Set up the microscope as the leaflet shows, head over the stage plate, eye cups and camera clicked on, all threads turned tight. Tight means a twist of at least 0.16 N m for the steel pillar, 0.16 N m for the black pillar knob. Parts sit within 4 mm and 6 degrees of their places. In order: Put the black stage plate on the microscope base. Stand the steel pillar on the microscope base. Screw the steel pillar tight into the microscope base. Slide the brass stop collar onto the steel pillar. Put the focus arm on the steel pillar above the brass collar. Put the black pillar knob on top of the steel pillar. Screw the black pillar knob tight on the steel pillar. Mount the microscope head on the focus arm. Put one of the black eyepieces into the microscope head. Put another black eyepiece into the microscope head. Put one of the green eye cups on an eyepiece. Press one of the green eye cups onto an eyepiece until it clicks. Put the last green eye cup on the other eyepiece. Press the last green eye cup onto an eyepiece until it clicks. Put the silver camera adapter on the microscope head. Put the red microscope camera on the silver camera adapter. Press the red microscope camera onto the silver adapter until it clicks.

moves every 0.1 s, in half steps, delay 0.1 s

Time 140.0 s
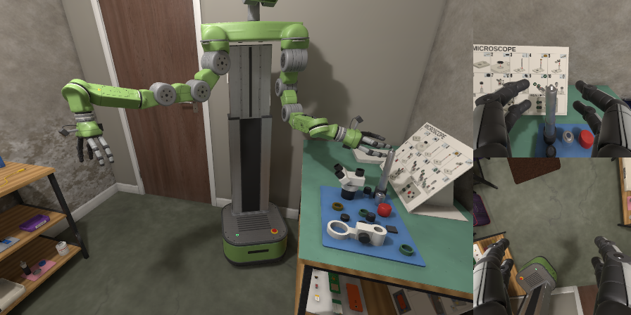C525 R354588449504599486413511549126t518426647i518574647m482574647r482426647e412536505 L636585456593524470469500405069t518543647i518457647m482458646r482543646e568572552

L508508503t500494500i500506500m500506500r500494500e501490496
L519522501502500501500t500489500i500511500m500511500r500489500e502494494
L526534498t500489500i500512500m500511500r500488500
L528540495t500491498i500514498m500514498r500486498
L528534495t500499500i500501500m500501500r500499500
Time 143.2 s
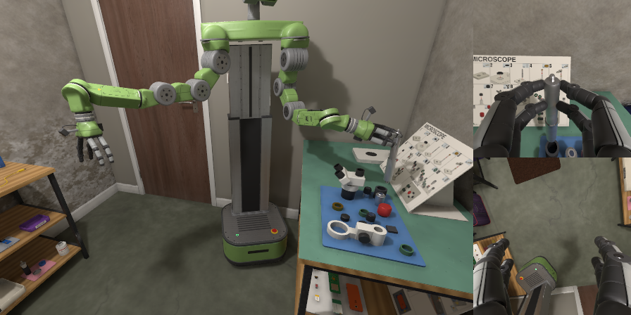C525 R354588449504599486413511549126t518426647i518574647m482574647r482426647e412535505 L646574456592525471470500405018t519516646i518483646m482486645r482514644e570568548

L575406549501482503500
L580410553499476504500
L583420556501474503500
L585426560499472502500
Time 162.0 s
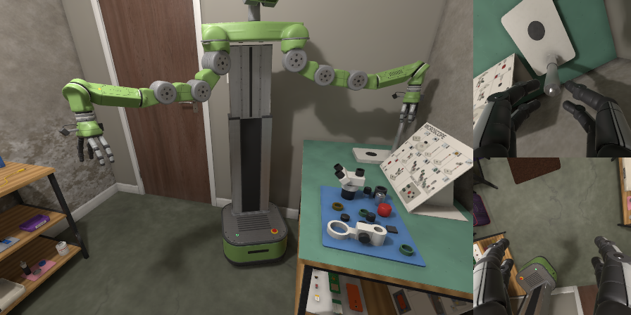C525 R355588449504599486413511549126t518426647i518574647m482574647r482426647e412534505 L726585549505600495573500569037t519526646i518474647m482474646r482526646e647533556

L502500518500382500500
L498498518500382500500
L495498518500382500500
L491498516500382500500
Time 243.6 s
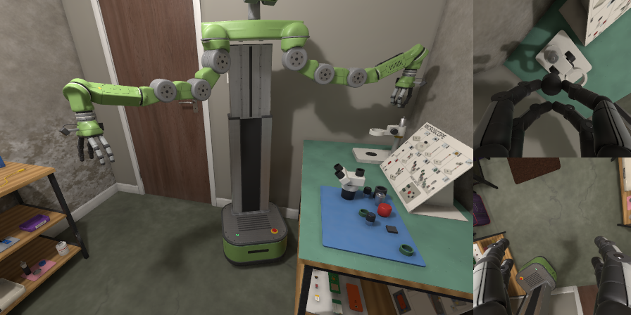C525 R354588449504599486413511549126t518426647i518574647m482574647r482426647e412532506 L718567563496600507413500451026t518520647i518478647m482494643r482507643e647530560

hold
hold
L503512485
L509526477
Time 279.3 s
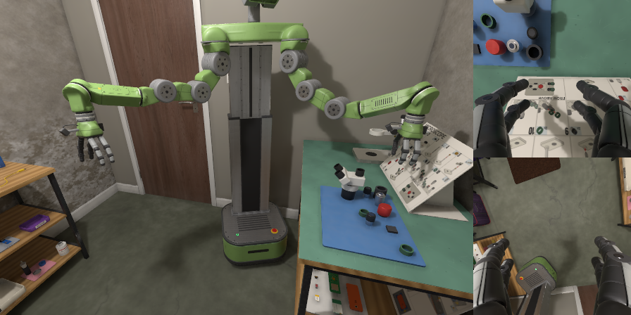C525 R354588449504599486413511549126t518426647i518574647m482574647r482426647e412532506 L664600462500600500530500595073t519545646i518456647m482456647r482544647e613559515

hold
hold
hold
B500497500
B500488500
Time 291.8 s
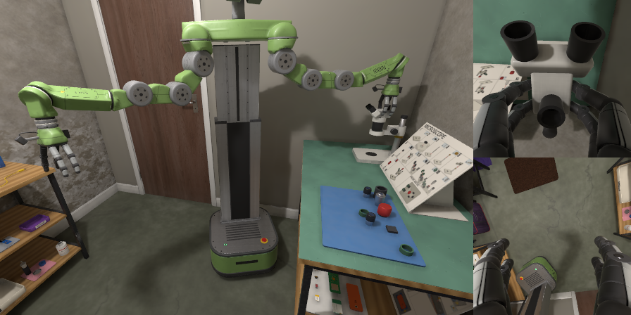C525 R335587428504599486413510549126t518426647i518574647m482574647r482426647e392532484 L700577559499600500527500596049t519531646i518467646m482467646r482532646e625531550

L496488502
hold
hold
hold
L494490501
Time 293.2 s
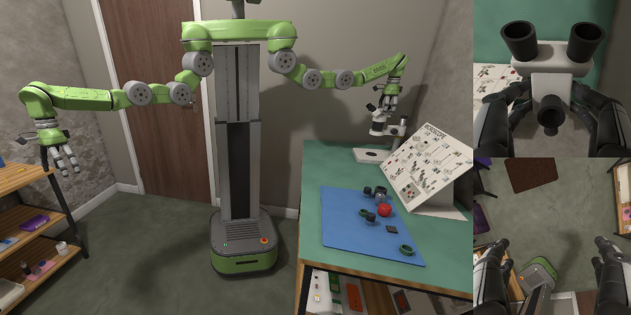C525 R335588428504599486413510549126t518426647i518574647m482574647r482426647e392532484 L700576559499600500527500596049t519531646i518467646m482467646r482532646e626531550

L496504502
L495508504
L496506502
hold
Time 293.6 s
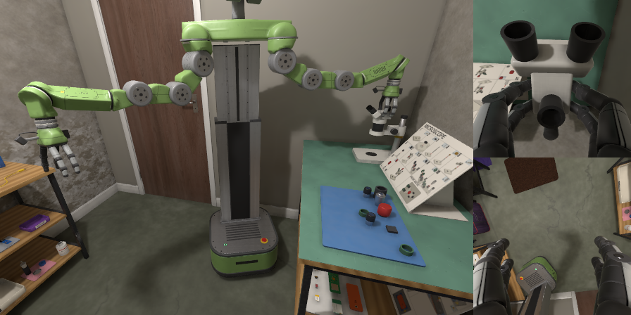C525 R335588428504599486413510549126t518426647i518574647m482574647r482426647e392532484 L700579559500600500527500596049t519531646i518467646m482467646r482532646e625532549

hold
hold
hold
L496504502
L496520502
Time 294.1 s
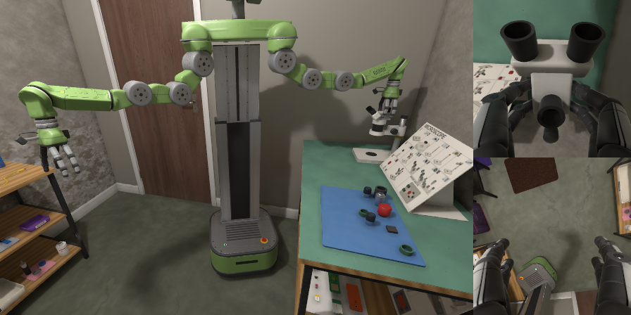C525 R335588428504599486413510549126t518426647i518574647m482574647r482426647e392532484 L700580559500600500527500596049t519531646i518467646m482467646r482532646e626532549

L496534502
L496534502
L496528502e494508498
L497516501e495502497
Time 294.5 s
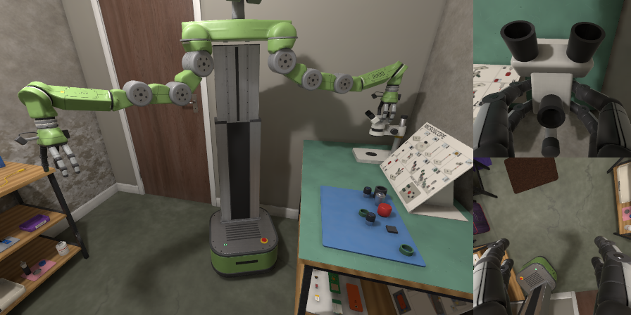C525 R335588428504599486413510549126t518426647i518574647m482574647r482426647e392532484 L700587559499600500527500596049t519531646i518467646m482467646r482532646e625536549

L496504502e497496498
hold
hold
hold
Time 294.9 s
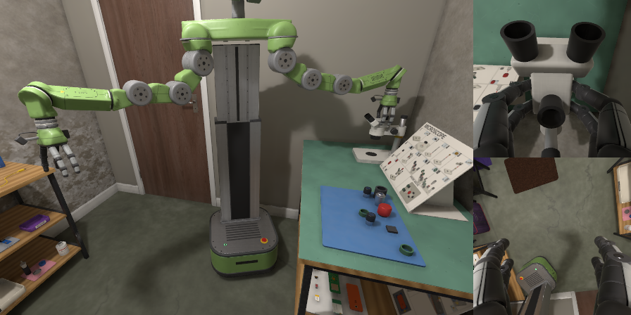C525 R335587428504599486413510549126t518426647i518574647m482574647r482426647e392531484 L700590559500600500527500596049t519531646i518467646m482467646r482532646e624536549

Lt500487496i500529490m500528491r500475493
Lt500522499i500483500m500483500r500517500
Lt500529497i500481500m500481500r500519500
Lt500532497i500480500m500480500r500520500
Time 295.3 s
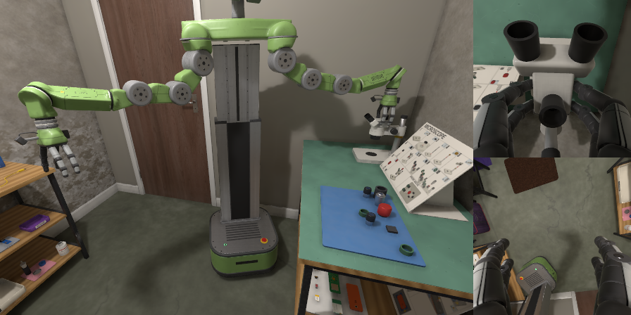C525 R335588428504599486413510549126t518426647i518574647m482574647r482426647e392531484 L701590559500600500527500596063t519542646i518463647m482463647r482538646e624536549

L497506501500500500500t500504500i500491500m500491500r500509500
Lt500488502i500502500m500503500r500498500
L499504502t500483502i500506500m500507500r500493500
Lt500490501i500506500
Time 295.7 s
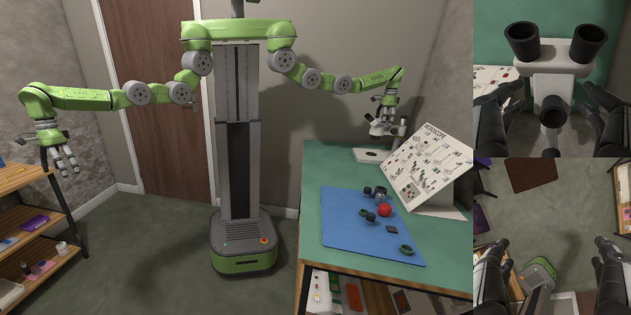C525 R335588428504599486413511549126t518426647i518574647m482574647r482426647e392531484 L700590559500600500527500596085t519551646i518450647m482451647r482549646e624536549

Li500504500
hold
Lr500499500
hold
hold
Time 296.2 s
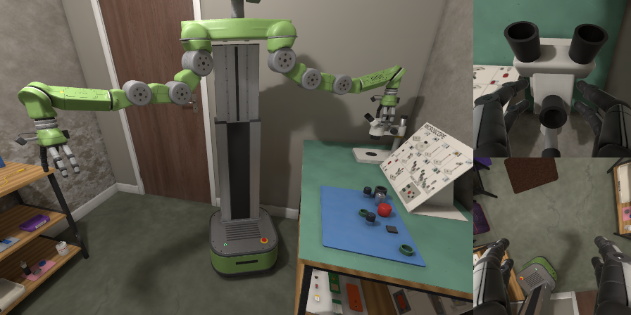C525 R335588428504599486413511549126t518426647i518574647m482574647r482426647e392531484 L700590559500600500527500596074t519545646i518455647m482455647r482545646e624536549

hold
L501500503
L501502503
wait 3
L499478502
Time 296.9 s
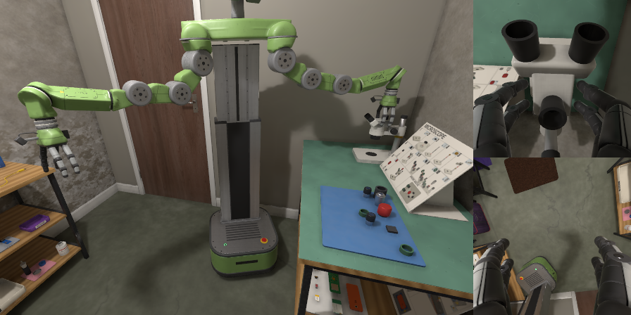C525 R335588428504599486413511549126t518426647i518574647m482574647r482426647e392531484 L700591559500600500527500596073t519545646i518455647m482455647r482545646e625536549

L499458502
L499434497
L497424486502502501500
L499428466502504501500
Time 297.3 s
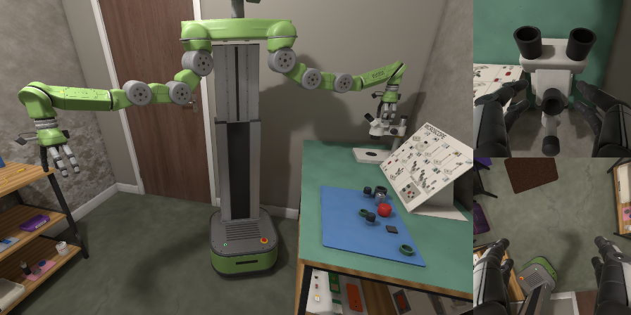C525 R335588428504599486413511549126t518426647i518574647m482574647r482426647e392531484 L700583558500600500527500596073t519545646i518455647m482455647r482545646e625534549

L498446443501504503500
L496472417501508503500
L492494395502510504500
L485518383504514505500
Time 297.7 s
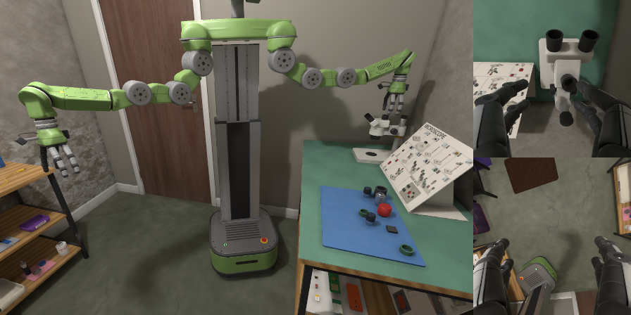C525 R335588428504599486413511549126t518426647i518574647m482574647r482426647e392531484 L700572547500600501530499595073t519545646i518455647m482455647r482545646e626528543

L478530380504516505500
L467542385504518505500
L458548391503520507500
L452552397503520507500
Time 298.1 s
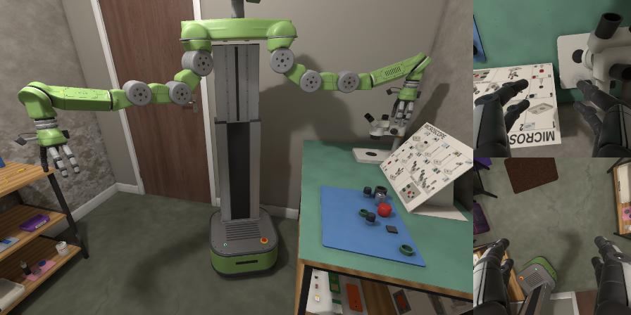C525 R335588428504599486413510549126t518426647i518574647m482574647r482426647e392531485 L696577523496600505541497591073t519545646i518455647m482455647r482545646e624532530

L447556401504522508500
L439556405504522508500
L434558409504522508500
L429560413502522508500
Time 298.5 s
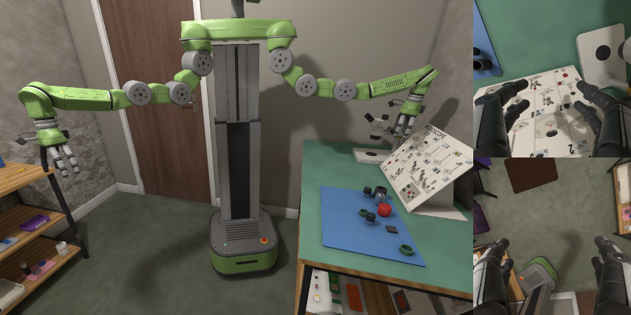C525 R335588428504599486413511549126t518426647i518574647m482574647r482426647e392531485 L685589502492599509555496584073t519545646i518455647m482455647r482545646e617541518

L427562416502520508500
L423562421502518508500
L422562422503516507500
L421562424501514506500
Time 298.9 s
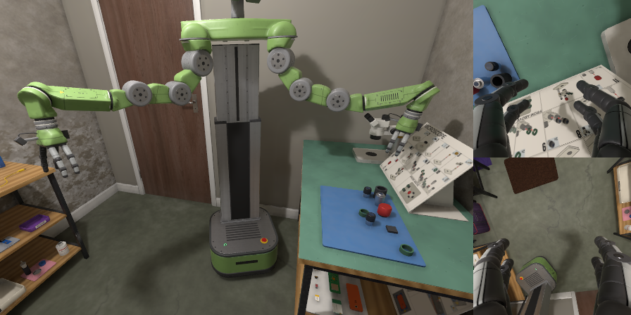C525 R335588428504599486413511549126t518426647i518574647m482574647r482426647e392531485 L670602484489599513566498575073t519545646i518455647m482455647r482545646e608549510

L423562425501512506500
L430560433499510504500
L443552442
L457542456499502502500
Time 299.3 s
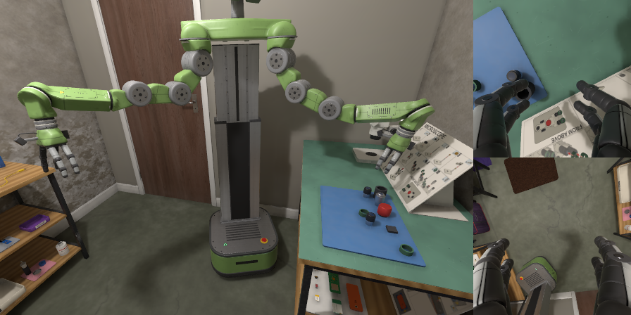C525 R334588428504599486413511549126t518426647i518574647m482574647r482426647e392531485 L654615468486598516573499568073t519545646i518455647m482455647r482545646e600557503

L472530466
L485518483
hold
hold
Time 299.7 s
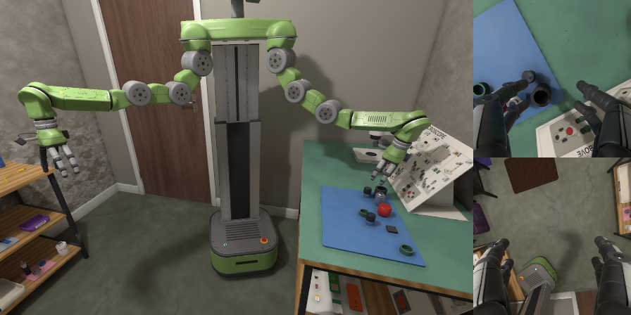C525 R334588428504599486413511549126t518426647i518574647m482574647r482426647e392531485 L647622460486598516574500568073t519545646i518455647m482455647r482545646e596560500

hold
hold
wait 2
L502498501
hold
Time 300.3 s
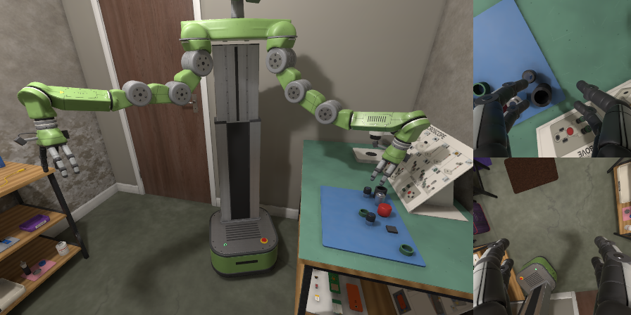C525 R334588428504599486413511549126t518426647i518574647m482574647r482426647e392531485 L647622460486598515574500568073t519545646i518455647m482455647r482545646e596560500

L501498503
hold
hold
B500491500
B500478500
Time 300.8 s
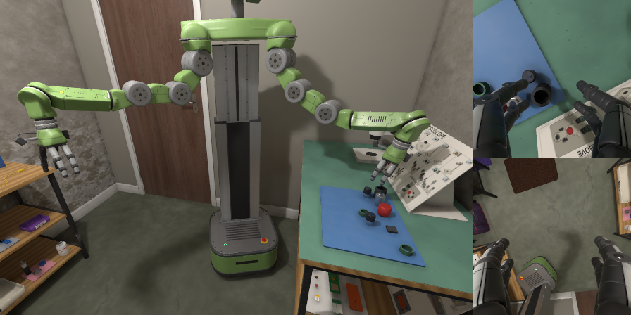C525 R334588428504599486413511549126t518426647i518574647m482574647r482426647e392531485 L647622460486598515574500568073t519545646i518455647m482455647r482545646e596560500

B500466501
B500465501
B500472500
L499498502500502500500
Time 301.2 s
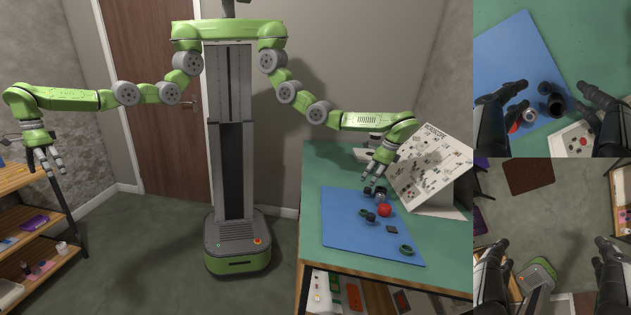C525 R321588426504599486413511549126t518426647i518574647m482574647r482426647e381531483 L634621459486598515573500568073t519545646i518455647m482455647r482545646e585560499

hold
L521512505
hold
hold
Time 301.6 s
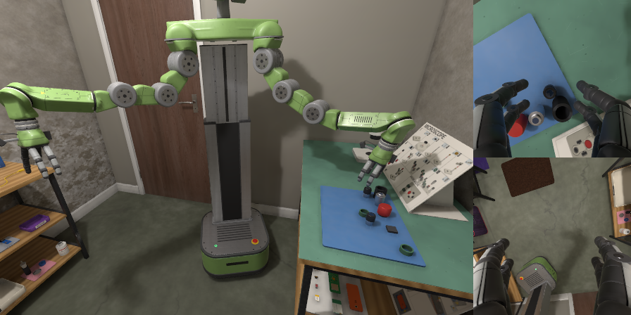C525 R321587426504599486413510549126t518426647i518574647m482574647r482426647e378532483 L634622459485598516574500567073t519545646i518455647m482455647r482545646e583559498

hold
L487490501
hold
hold
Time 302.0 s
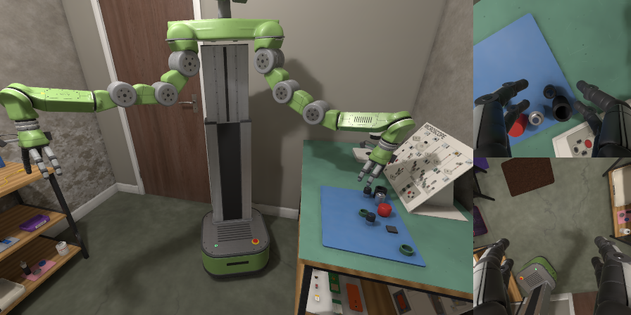C525 R320588426504599486413511549126t518426647i518574647m482574647r482426647e378531483 L632621459486598516574500567073t519545646i518455647m482455647r482545646e582560498

hold
L505506503t500499500r500499500
L499520502t500494500i500506500m500506500r500494500
L493536500t500488500i500512500m500512500r500488500
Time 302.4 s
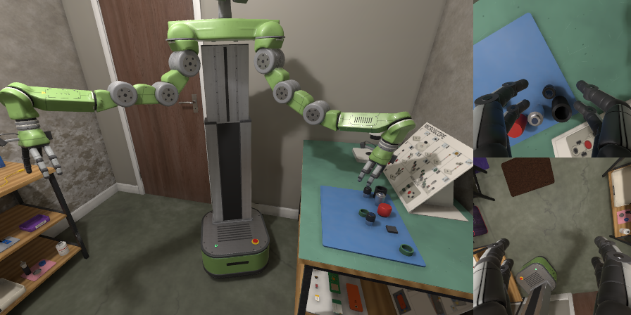C525 R321588426504599486413511549126t518426647i518574647m482574647r482426647e378531483 L633623459486598515574500567073t519544646i518456647m482455647r482544646e582560498

L492544502t500488500i500512500m500512500r500488500
L495544504t500496499i500506499m500507499r500493499
L497538505t500484496i500523494m500523494r500477494
L499530504t500498500i500504500m500503500r500497500
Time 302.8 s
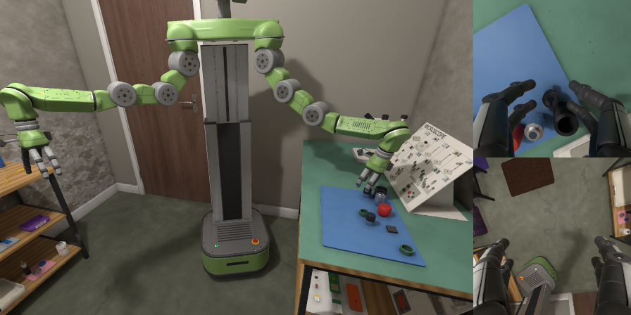C525 R320588426504599486413511549126t518426647i518574647m482574647r482426647e378531483 L632631459486598516574500567049t519532646i518468646m482468646r482532646e582561498

L499520504t500488498i500517496m500516496r500484496
L499512504t500506503i500491503m500491503r500509503
Lt500506502i500491502m500492502
L499502502m500489502r500512502
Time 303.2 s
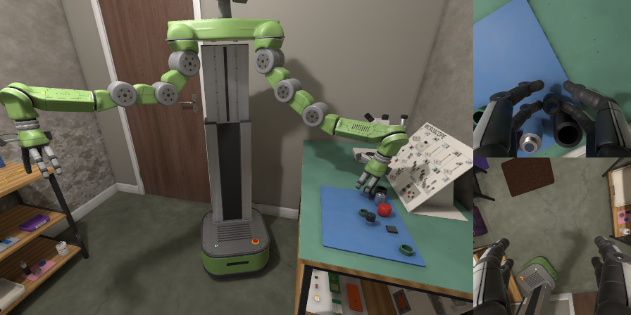C525 R320588426504599486413511549126t518426647i518574647m482574647r482426647e378531483 L632636460486598516574500567033t519526646i518477645m482475646r482524645e582562498

Lm500496500r500505500
Lm500499500r500501500
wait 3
L499498502
hold
hold
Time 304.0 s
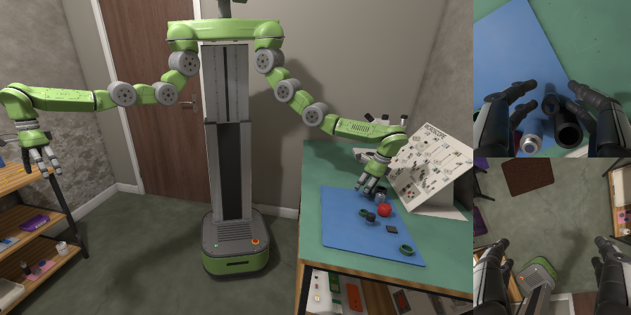C525 R320588426504599486413511549126t518426647i518574647m482574647r482426647e378531483 L631636459486598516574500567046t519531647i518469647m482469647r482531646e582562498

hold
Lt500494500i500506500m500505500r500495500
L499500502500498500500t500488500i500511500m500511500r500489500
Lt500488500i500512500m500512500r500488500
L501498503500500500500t500495498i500507498m500507498r500493498
Lt500485494i500522491m500522492r500478492
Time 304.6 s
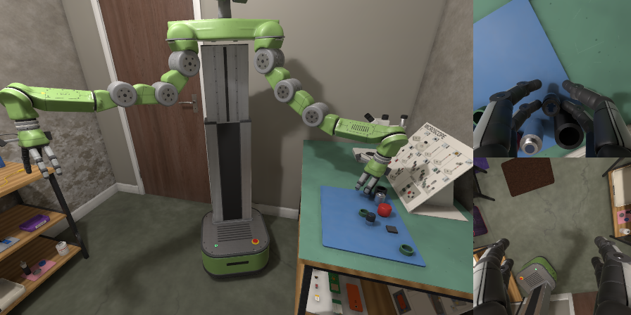C525 R320588426504599486413511549126t518426647i518574647m482574647r482426647e378531483 L631636459486598516573500568031t519523647i518476647m482475647r482524647e582562498

Lt500477490i500532484m500534484r500467484
Lt500480491i500528486m500534484r500466484
Lt500492496i500512495m500529487r500471487
Lt500512504i500484507m500502501r500498501
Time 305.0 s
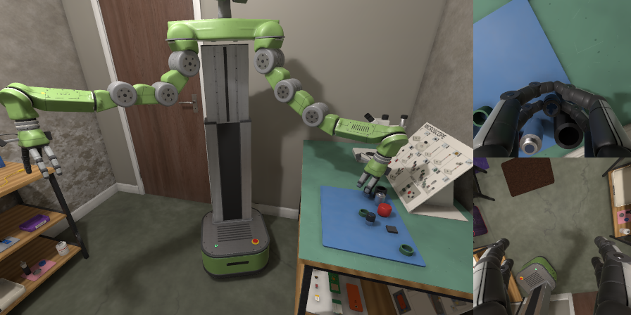C525 R320588426504599486413511549126t518426647i518574647m482574647r482426647e378531483 L632636459486598516574500568000t519507642i518497639m482480646r482520645e582562498

L499496502t500512505i500484507
L501480503m500503501r500497501
L503462509
L513444533499500497500m500505499r500495499
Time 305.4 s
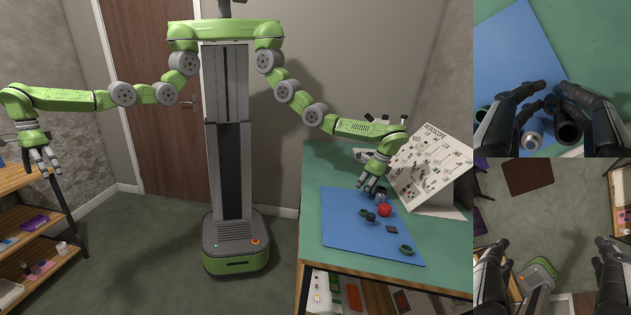C525 R320588426504599486413511549126t518426647i518574647m482574647r482426647e378531483 L632633459486598515574500568021t519519647i518482646m482479648r482521648e581562498

L520436560498502496500m500506499r500494499
L527428581497504491500t500499500i500501500
L531426596496504485500m500507498r500493498
L535426604498506479500
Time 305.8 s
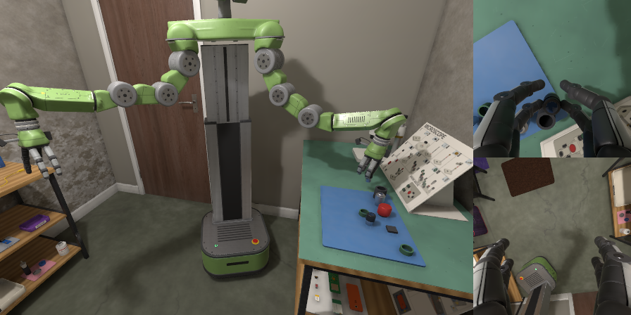C525 R320588426504599486413511549126t518426647i518574647m482574647r482426647e378531483 L635622469490599514575498567022t519519647i518481647m482479648r482521648e579565506

L536428607498508474500m500508497r500492497
L536428607496508471500m500508497
L536430607495508468500m500509497r500492497
L537432608497510466500m500509497r500491497
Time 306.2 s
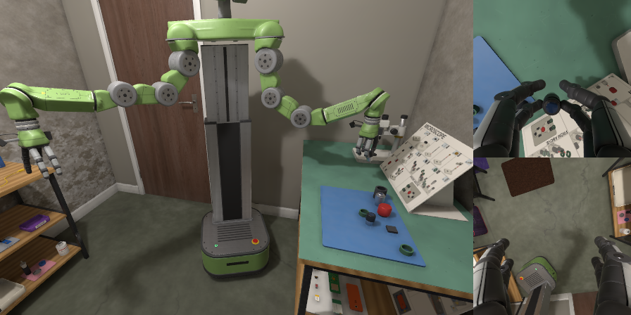C525 R320588426504599486413511549126t518426647i518574647m482574647r482426647e378531483 L643607490509599509576487563020t519518647i518482647m482479648r482521648e573569518

L539434609496510463500
L539436612496510463500m500510496
L539438612497508466500r500490496
L541440610498508467500m500511496
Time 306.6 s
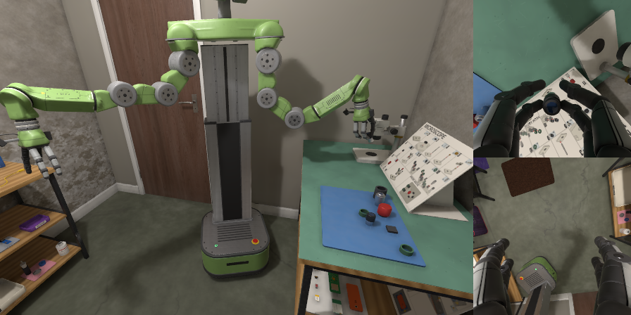C525 R320588426504599486413511549126t518426647i518574647m482574647r482426647e378531483 L652591515537593503575468558020t519518647i518482647m482480647r482521647e567573528

L542440609497508469500r500489496
L542442609498506472500
L542442609498504474500m500512496r500488496
L540452600500504483500
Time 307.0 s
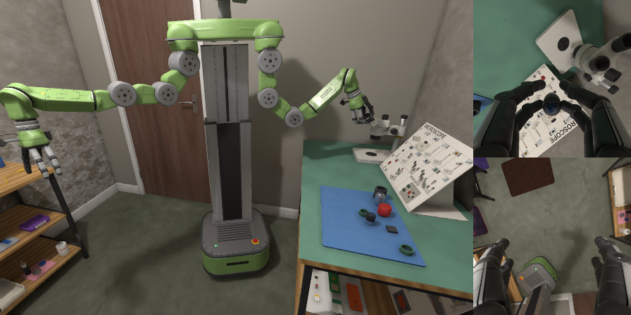C525 R320588426504599486413511549126t518426647i518574647m482574647r482426647e378531483 L660580534554584499570456556020t519518647i518482647m482480647r482520647e566575537

L539460588501502488500m500513496
L534476567500500493500r500487496
L527488545m500514496
L515498525
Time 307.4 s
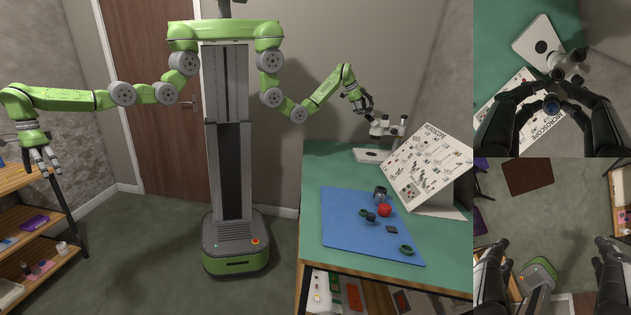C525 R320588426504599486413511549126t518426647i518574647m482574647r482426647e378531483 L669571553561579497567450555020t519518647i518482647m482480647r482520647e572572544

L506498509m500514495r500486496
Lm500515495
Lr500485496
Lr500485495
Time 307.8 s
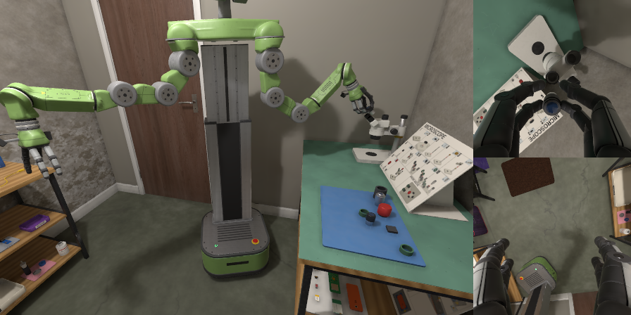C525 R320588426504599486413511549126t518426647i518574647m482574647r482426647e378531483 L670571555562579498567449555020t519518647i518482647m482480647r482520647e574571546

Lm500516495
L501502503r500484495
Lm500516494r500484494
L501502503m500517494
Lr500483494
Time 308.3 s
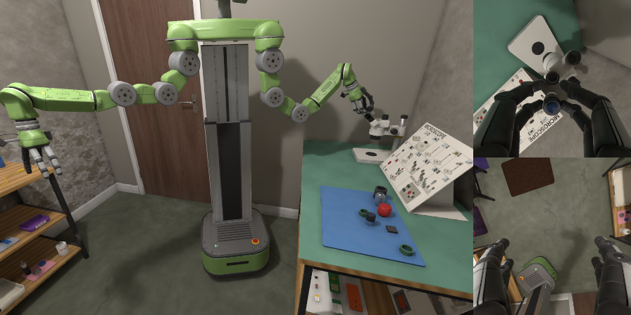C525 R320588426504599486413511549126t518426647i518574647m482574647r482426647e378531483 L670571555562579498567449555020t519518647i518482647m482480647r482520647e574571546

hold
Lm500518494
L501502506r500482493
L498508513m500518493
L494514523
L492520533m500519493r500482493
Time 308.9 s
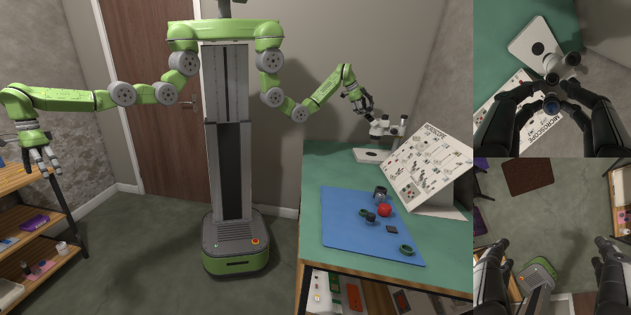C525 R320588426504599486413511549126t518426647i518574647m482574647r482426647e378531483 L671572555562579498567449555020t519518647i518482647m482480647r482520647e573571546

L492520533499500497500r500481493
L494518527m500520493
L498514518m500520492
L503510509r500481492
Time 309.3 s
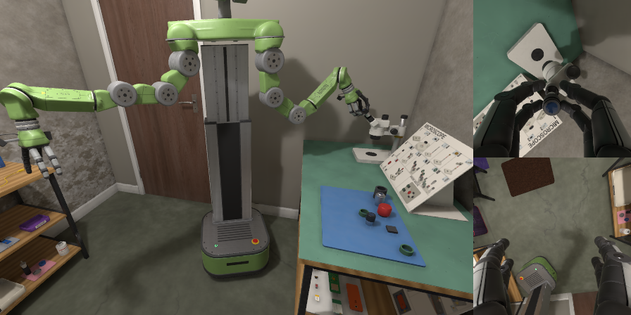C525 R320588426504599486413511549126t518426647i518574647m482574647r482426647e378531483 L669576561562578498566449555020t519518647i518482647m482480647r482520647e570573548

L505506503r500480492
L504504501m500521492
L506504499
L507506500
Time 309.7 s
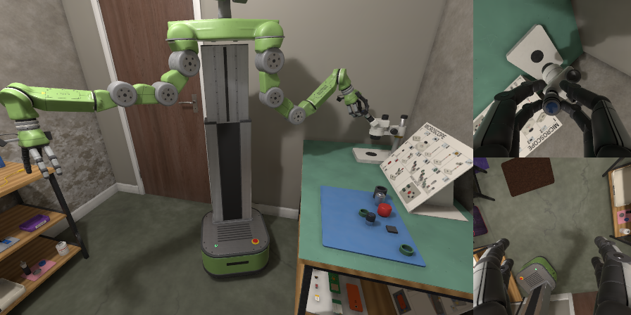C525 R320588426504599486413511549126t518426647i518574647m482574647r482426647e378531483 L669578562563578498566449555020t519518647i518482647m482480647r482520647e570574548

L509508501m500522491r500479492
L509508501
L507506500r500479491
hold
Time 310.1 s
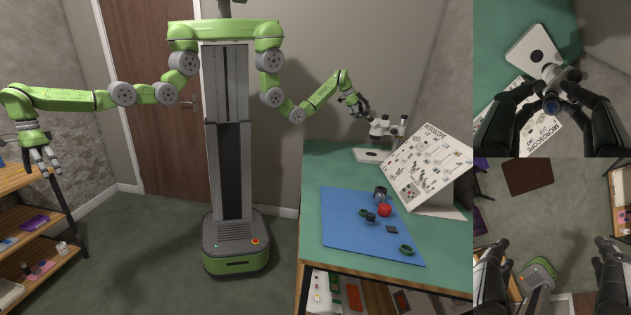C525 R320588426504599486413511549126t518426647i518574647m482574647r482426647e378531483 L671579562563578498566449555020t519518647i518482647m482480647r482520647e571574548

Lm500523491r500478491
hold
Lm500523490
Lm500524490
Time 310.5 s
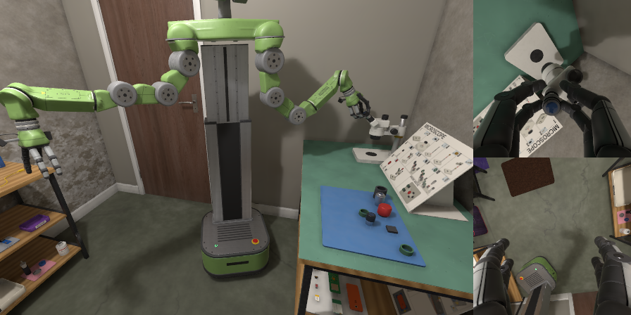C525 R320588426504599486413511549126t518426647i518574647m482574647r482426647e378531483 L671580562563578498566449555020t519518647i518482647m482480647r482520647e571574548

hold
Lr500477491
hold
L504504501m500525489r500477490
L513512499
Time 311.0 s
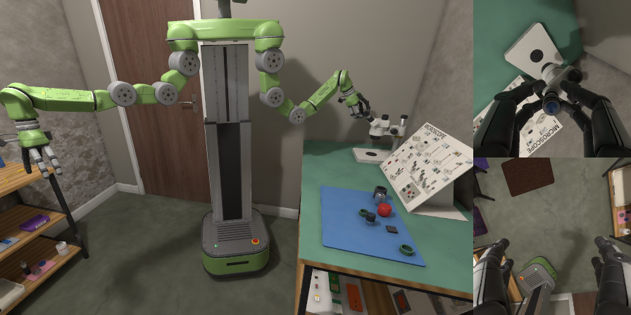C525 R320588426504599486413511549126t518426647i518574647m482574647r482426647e378531483 L671580562563578498566449555020t519518647i518482647m482480647r482520647e571574548

L516514499r500476490
L514514497
L508508498m500526489
hold
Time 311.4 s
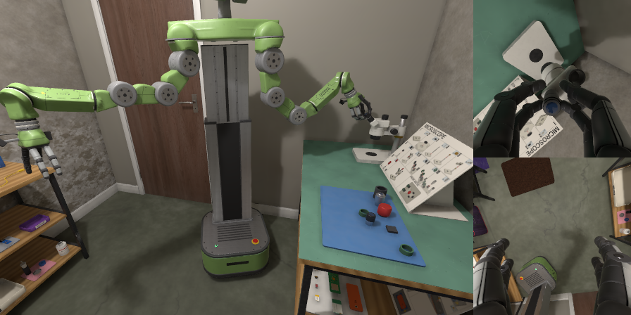C525 R320588426504599486413511549126t518426647i518574647m482574647r482426647e378531483 L674582561563578498566449555020t519518647i518482647m482480647r482520647e572574548

hold
Lr500475490
Lt500503500i500497500m500522491r500479492
Lt500513500i500487500m500487500r500513500
Lm500488500r500512500
